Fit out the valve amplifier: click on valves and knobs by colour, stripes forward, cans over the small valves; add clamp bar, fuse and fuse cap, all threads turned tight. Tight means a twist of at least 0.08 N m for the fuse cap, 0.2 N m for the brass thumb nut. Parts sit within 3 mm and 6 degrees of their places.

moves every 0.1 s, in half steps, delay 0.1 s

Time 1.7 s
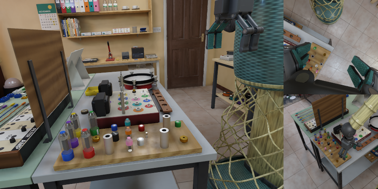C519 R561516381500600500533500406112e581376466

hold
B500500503
B500500509
B500500518
B500500528
R502500498 B500500537
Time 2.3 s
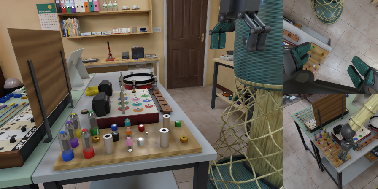C519 R564516378500600500537500407112e581376464

B500500544
R502500498 B500500552
B500500559
B500500566
B500500570
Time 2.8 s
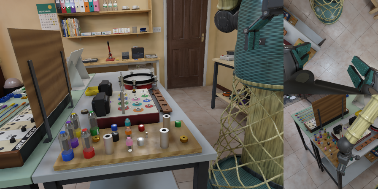C519 R584516361500600500554500416112e584376450

B500500574
B500500577
B500500580
R502500498 B500500581
B500500581
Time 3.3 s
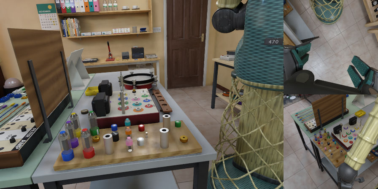C519 R619516343500600500576500435112e592376428

B500500580
B500500577
B500500574
B500500570
B500500564
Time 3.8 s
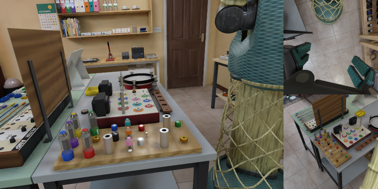C519 R658516336499600500592501460112e608376410

B500500558
R498498502 B500500551
B500500544
R498500500 B500500536
B500500526
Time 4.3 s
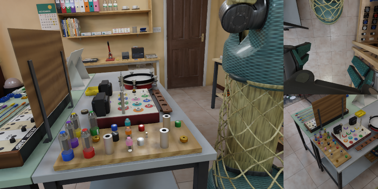C519 R684516337499600500598501479112e621375400

R498500500 B500500517
B500500509
B504500502
B514500499
B526500499
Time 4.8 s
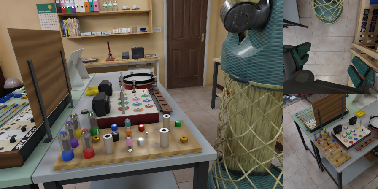C519 R690515338499600500599500483112e625376397

B537500500
B546500500
B554500500
R498500500 B560500500
B564500500
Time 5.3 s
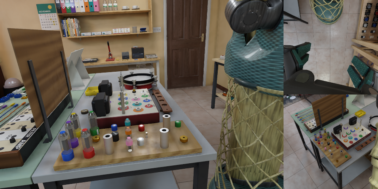C519 R685516314500600500599500483112e621376376

B564500500
B562500500
B558500500
B551500500
B542500500
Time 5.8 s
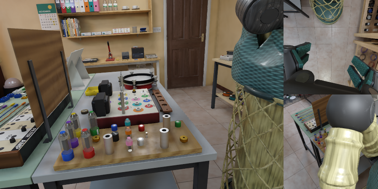C519 R680516280500600500599500483112e615375342

B531500500
B519500500
B508500499
B501500495
B499500488
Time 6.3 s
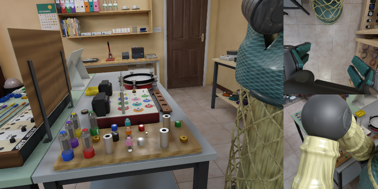C519 R677516269500600500599500483112e613376328

B499500480
B500500472
B500500465
B500500458
B499500451
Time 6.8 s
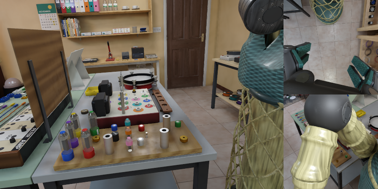C519 R664516267500600500596500474112e607375331

R498500500 B499500444
B500500440
B500500434
B500500429
R500498502 B500500425
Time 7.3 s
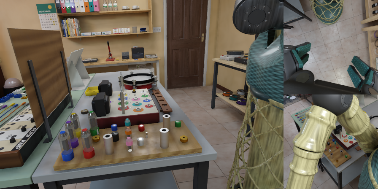C519 R634516267500600500588500452112e593376342

B500500422
B500500419
R500500500 B500500418
B500500418
B500500417
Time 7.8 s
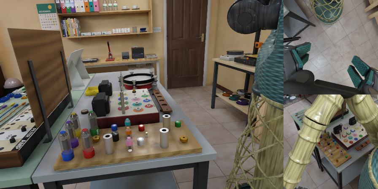C519 R594516278500600500570500428112e578375362

B500500419
B500500420
B500500421
B500500424
B500500429
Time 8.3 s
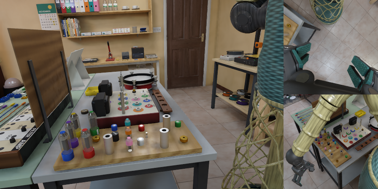C519 R560516301500600500545500410112e570375385

B500500433
B500500438
B500500444
B500500449
B500500456
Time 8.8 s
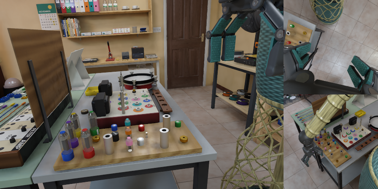C519 R539516325500600500522500402112e569375406

R502500498 B500500464
B500500471
B500500478
R500500498 B500500486
R500500498
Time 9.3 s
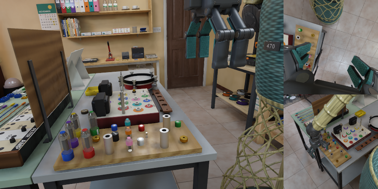C519 R532516338500600500511500401112e571375416

hold
hold
hold
hold
hold
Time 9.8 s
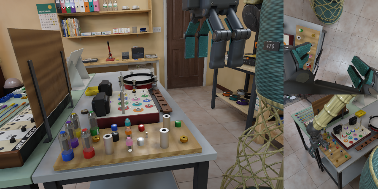C519 R531516339500600500510500401112e571376416

hold
R502500500
R504502500500498498500e487504509
R506502501500498496500e476508515
R504502500500498496500e472510517
R506502501501496494500e467512520
R508502501501496494500e461514526
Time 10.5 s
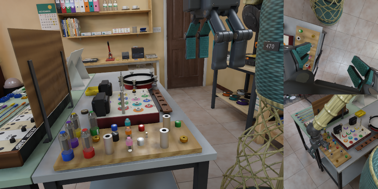C519 R532516339502600501511500401112e567377419

R506502503501496494500e456518529
R505502505501494492500e450522532
R505502505501494492500e445526538
R502502504501496494500e441532541
R499502506501496494500e439536543
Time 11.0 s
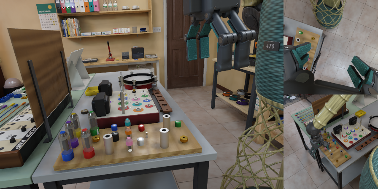C519 R534517339508600502516500401112e555382427

R495502509501496494500e436540547
R491502511501496494500e434546551
R486502513498496496500e433552555
R482502514498498496500e435556557
R476504517e437562557
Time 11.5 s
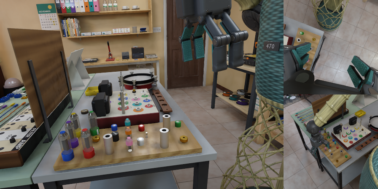C519 R532517342513599502520500402112e537394440

R472504519e437566559
R465506520498502500500e440570561
R461508524498506500500e444572562
R459510527498506502500e448578562
R454510529500506504500e455578561
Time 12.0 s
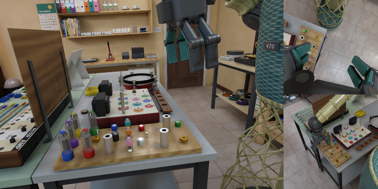C519 R524518347514599501519498402112e521412457

R450514532500508504500e461578560
R450516534500510504500e465578560
R447518538500512504500e469580559
R447520540499514506500e475578557
R449522540499514506500e482574554
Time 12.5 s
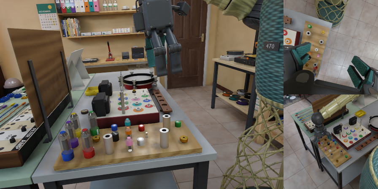C519 R510522356511599498510497401112e510434473

R451522543501514506500e486570551
R452524545501514506500e488570547
R454524545501514506500e493562545
R457524543504514504500e495558542
R461522540504514504500e498552536
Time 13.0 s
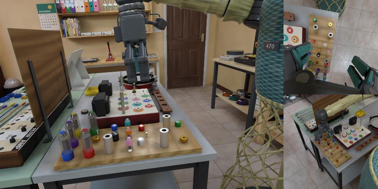C519 R496528368505600497497497400112e506453488

R465522538504514504500e500546532
R470518537504512504500e502540532
R476516533502510504500e503536527
R481514526502508504500e503528523
R484512520502506502500e502520514
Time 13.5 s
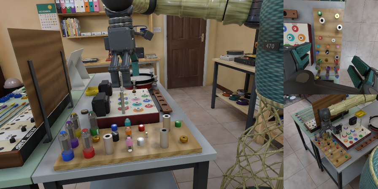C519 R487533378502600499485499401112e506466497

R488508517502506502500e503516512
R493504509e501512508
R498502504
hold
hold
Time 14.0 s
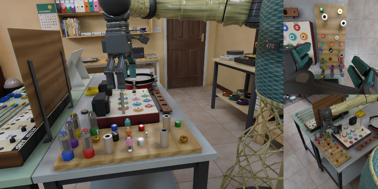C519 R484535382500600500481500402112e507470500

hold
R502502500
R502516496
R503532494500500500460
R501552494500500500460e495530495
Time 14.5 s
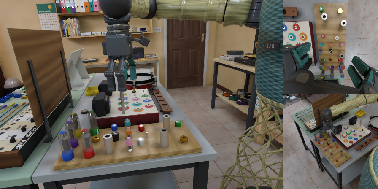C519 R484537382500600500481500402112e507470500

R500570496500500500460e493538491
R500578498500500500460e495540495
R500576498500500502463e495542493
R502568500
R502554500500500500500
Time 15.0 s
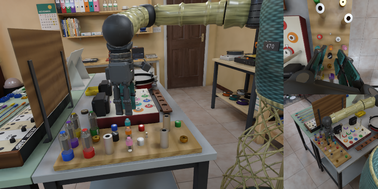C519 R484557381500600500481500402033e505480498

R502538500
R500528500e496518500
R500516500
R500508500
R500504498
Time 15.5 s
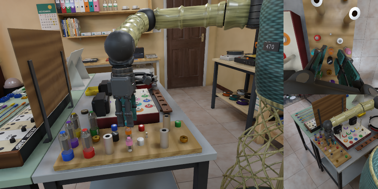C519 R484565381500600500481500402034e505485498

hold
hold
R500500500
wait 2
R500522500
R500544500
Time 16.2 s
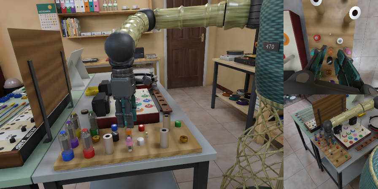C519 R484566381500600500481500402034e505485497

R500550500
R498542500e496530500
R500526500
R502514500
R500504498
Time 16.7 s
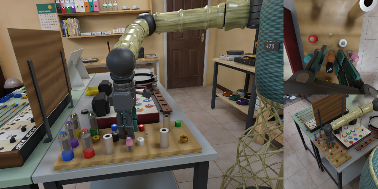C519 R484577381500600500481500402034e504491496

hold
hold
R500500500500498500476
hold
hold
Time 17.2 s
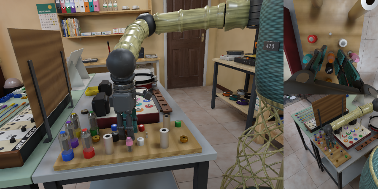C519 R484577381500600500482500402033e504491496

hold
hold
R500498500500500500493
hold
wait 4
R500480500
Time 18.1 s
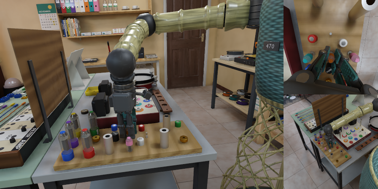C519 R484577381500600500482500402017e504491496

R502456504e503476510
R506432521500498500500e511470527
R509424543500494500500e520462551
R512430570500488500500e530458568
R518450591500486498500e542474588
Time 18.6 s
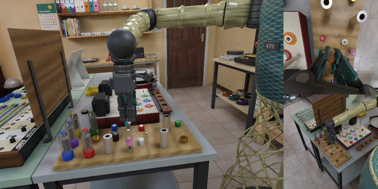C519 R485562388499600500485499401017e507484503

R518460601500486498500e550478592
R520470603502484498500e554484591
R519478597502484498500e554492585
R516488586500486498500e553498577
R513512564500490500500e542506557
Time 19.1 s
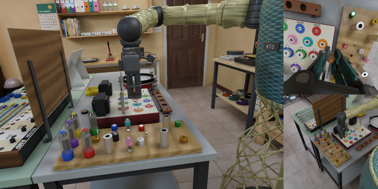C519 R490553414500600500500500400017e520479527

R509538539502494500500e523516531
R504544517e507516511
R499534506e502514504
R500522500
R500512498
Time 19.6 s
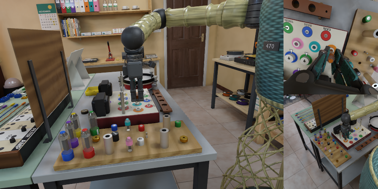C519 R491562422500600500504500400017e526482535

R500504498
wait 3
R500500498
hold
hold
R500500500
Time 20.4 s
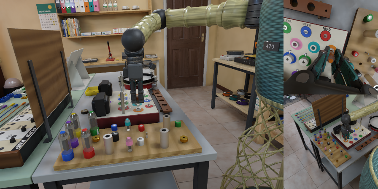C519 R491563422500600500504500400017e526483535

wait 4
R500506498
R500512498
R500512498
R502510498
R502512500
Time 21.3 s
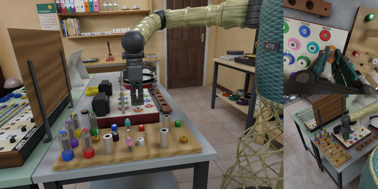C519 R491565421500600500504500400017e525484535

R500516500
R500518500
R500520500
R500520500
R500520500e500518502
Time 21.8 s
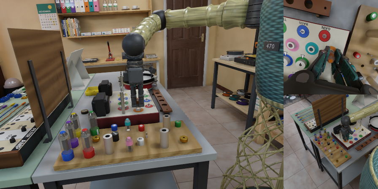C519 R491567421500600500504500400017e525484534

R500522500e500518502
hold
hold
R500514500
R502506500
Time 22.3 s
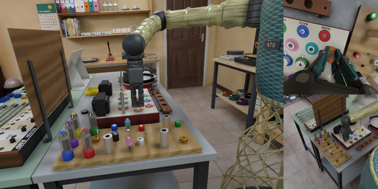C519 R491567421499600500504500400017e525485535

R502502500
R502498500
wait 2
R500498500500498498512
hold
R502500500500500500500
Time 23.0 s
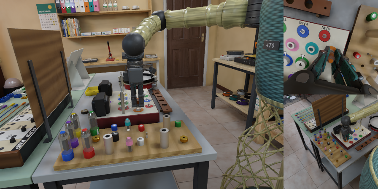C519 R491567421500600500504500400017e525485535

hold
hold
hold
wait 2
R500480498
R500458498
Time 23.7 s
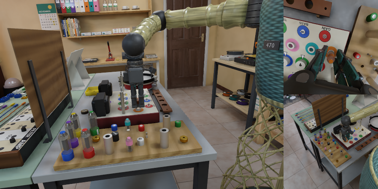C519 R492567422500600500504500400029e526485535

R498432496e504474502
R497416492e504468502
R492410479e493458487
R486416462500500500503e480458467
R479440439e464472447
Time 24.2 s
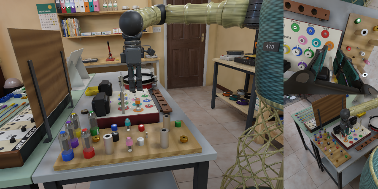C519 R490546419500600500504500400029e526476534

R471470424e454484432
R469508422e451502424
R472540426e454520428
R480568445500498500500e464534443
R488582466e476536461
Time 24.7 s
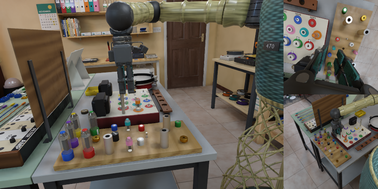C519 R483546399500600500504500400032e514474517

R496582483e486538478
R499570494e493536491
R500550498e498528500
R502534500
R502522500
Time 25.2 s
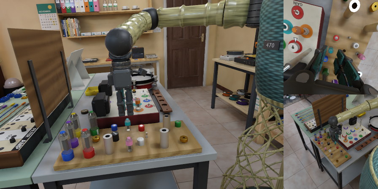C519 R482564396500600500505500400032e510483511

R500510500
hold
R500502500
hold
hold
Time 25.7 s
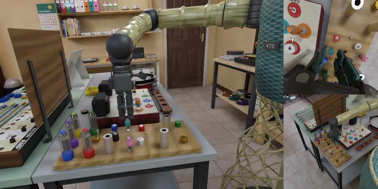C519 R482566396500600500505500400032e510484511

R502500498
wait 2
R500500500
R500504500
R500520500
R502538498e496522496
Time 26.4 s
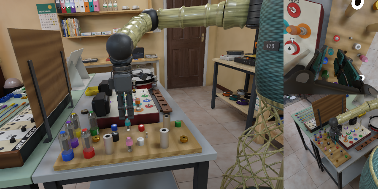C519 R482567396500600500505500400032e510485511

R502544498e498528496
R500540500e498524496
R500526500
R502514500
R500502500
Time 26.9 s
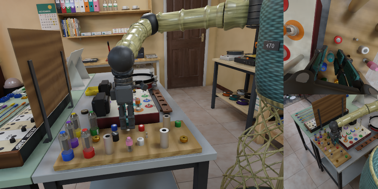C519 R482577396500600500505500400032e510490510

R500502500
R500500500500502500478
hold
hold
hold
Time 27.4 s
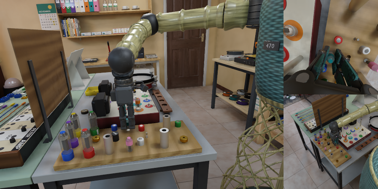C519 R482577396500600500504500400017e510490510

hold
hold
R500480498
R502456500e503478508
R507430509e508468515
